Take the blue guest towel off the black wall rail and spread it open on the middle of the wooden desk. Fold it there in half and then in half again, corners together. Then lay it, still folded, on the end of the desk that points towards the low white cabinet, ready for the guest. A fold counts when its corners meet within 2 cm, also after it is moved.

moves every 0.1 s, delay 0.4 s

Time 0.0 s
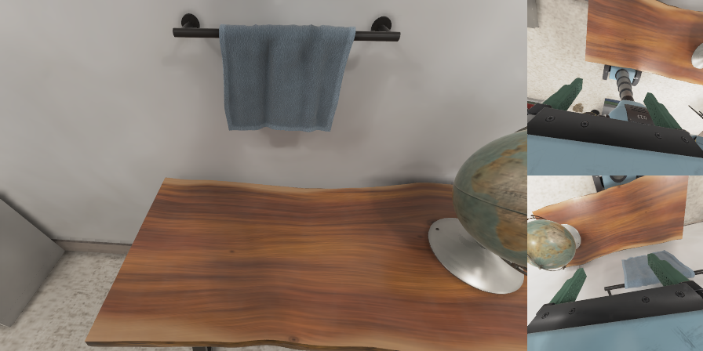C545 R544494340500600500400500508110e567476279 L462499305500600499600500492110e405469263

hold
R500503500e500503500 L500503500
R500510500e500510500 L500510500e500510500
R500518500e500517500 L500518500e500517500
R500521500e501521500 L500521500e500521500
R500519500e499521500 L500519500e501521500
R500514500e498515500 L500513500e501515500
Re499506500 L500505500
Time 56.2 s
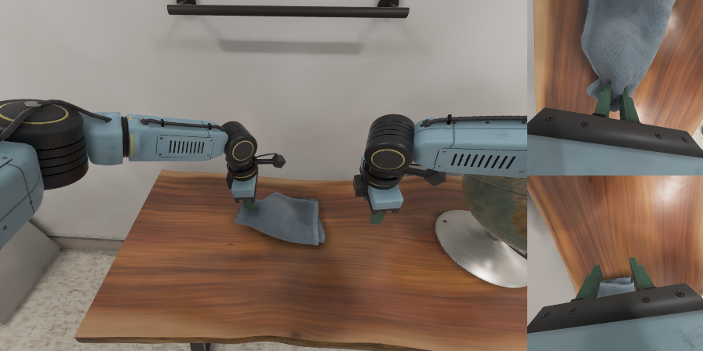C545 R563612332522597513496514401050e611537287 L491631348512599500493501400016e427549312

L457501499500500505500
L457503499500500504500
L458507499500500503500
L459512498499500502500
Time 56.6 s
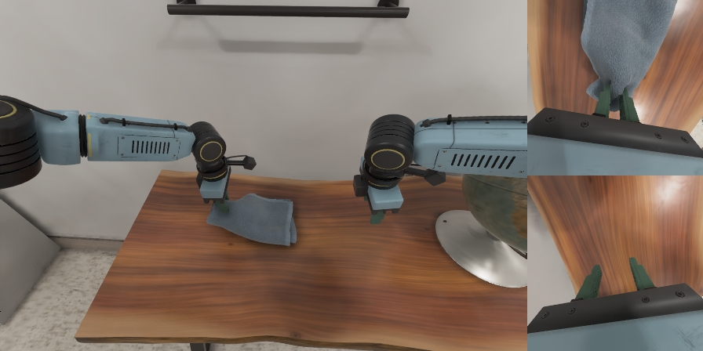C545 R563612332522597513496514401050e611537287 L472631348507600500493501400016e413546309

L463515499499500502500
L469516500e488503492
L476515500
L481512500
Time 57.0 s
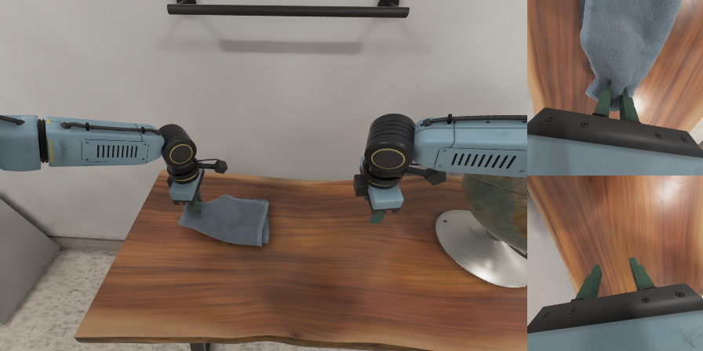C545 R563611332522597513496514401050e611537287 L453633348501600500493500400016e402545305

L485510499
L487508500
L488508500
L493505500
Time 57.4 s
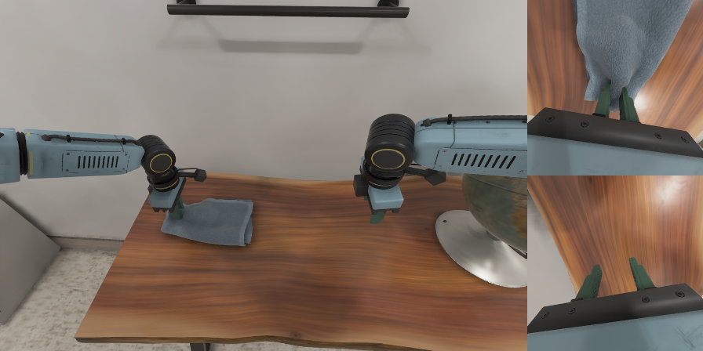C545 R563611332522597513496514401050e611537287 L440640348500600500493500400016e396547301

hold
hold
L501500500500500500540
L500500500500500500540
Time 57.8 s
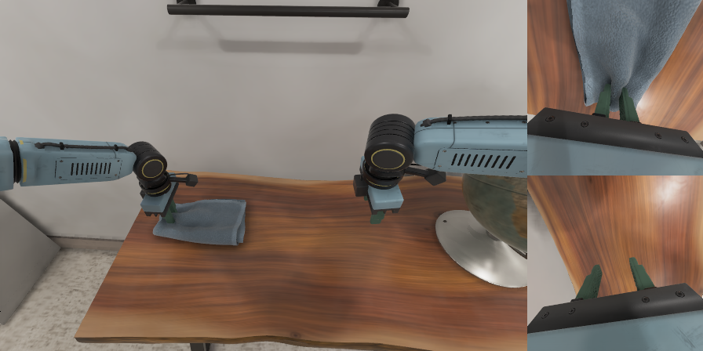C545 R563612332522597513496514401050e611537287 L435644348500600500493500400016e394549299

L500500500500500500534
hold
hold
hold
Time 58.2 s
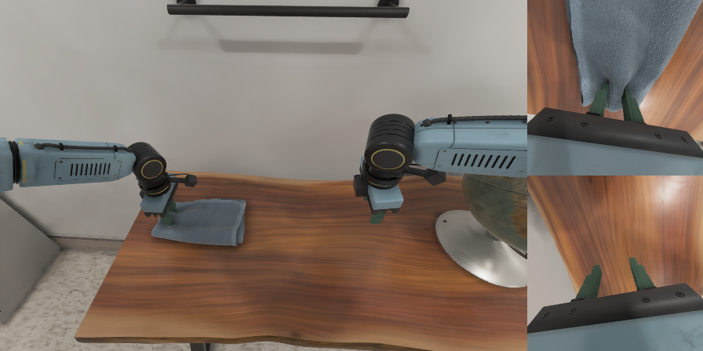C545 R563612332522597513496514401050e611537287 L435644348500600500493500400033e394549299

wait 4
L500498500
L500489500
L501479499
L502468496
L504460491e488477494
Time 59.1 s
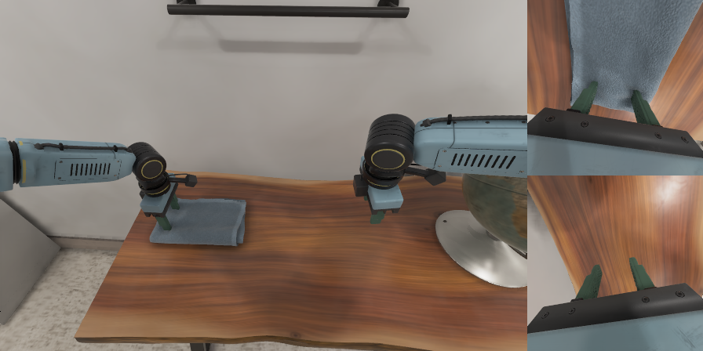C545 R563612332522597513496514401050e611537287 L435644348500600500493500400060e394549299

L508458484e487477492
L512460477e488480491
L514462474e489481491
L515465472e491482491
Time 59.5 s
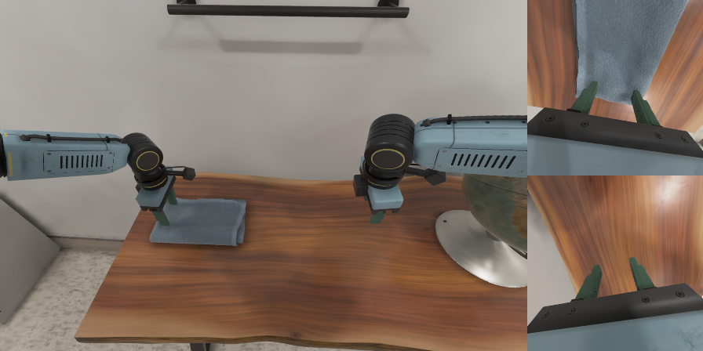C545 R563612332522597513496514401050e611537287 L435635347500600500493500400060e391545297

L515467472
L514469474
R500499501 L511475480
L507484486
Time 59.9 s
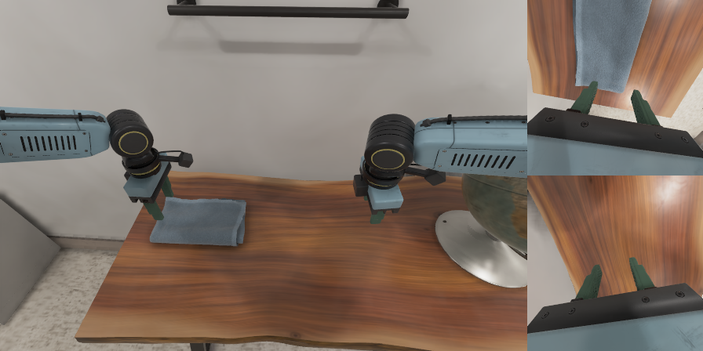C545 R563612333522597513496514401050e611538287 L440618338500600501493501400060e385536293

L504492493
hold
hold
hold
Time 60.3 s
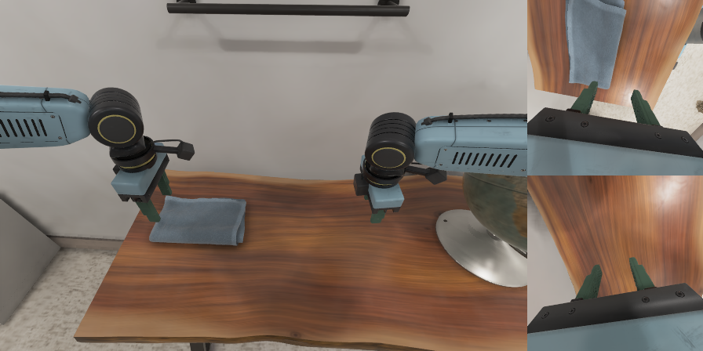C545 R563611333522597513496514401050e611537287 L446603327500600501493501400060e383529290

hold
hold
hold
hold
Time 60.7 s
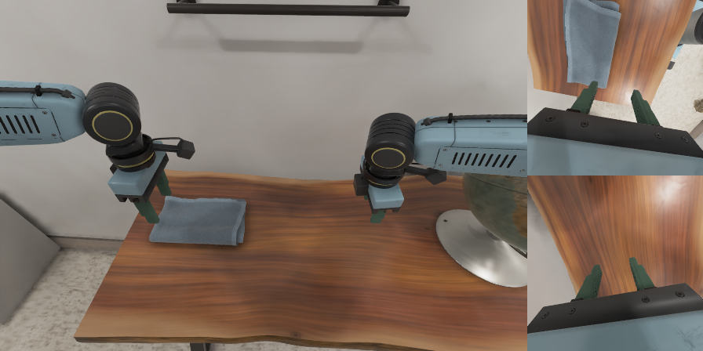C545 R563611333522597513496514401050e611537287 L447601325500600500493500400060e382528290

hold
hold
hold
hold
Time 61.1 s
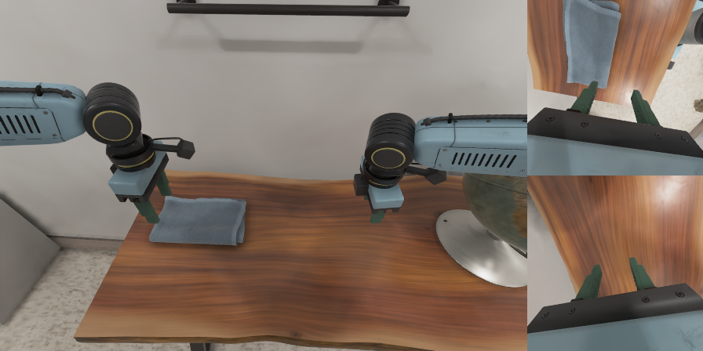C545 R563611333522597513496514401050e611537287 L447601325500600500493500400060e383528290

hold
hold
hold
hold
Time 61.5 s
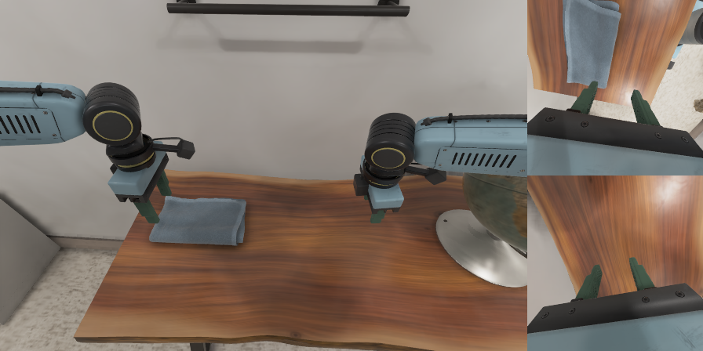C545 R563611333522597513496514401050e611537287 L447601325500600500493500400060e383528290

done
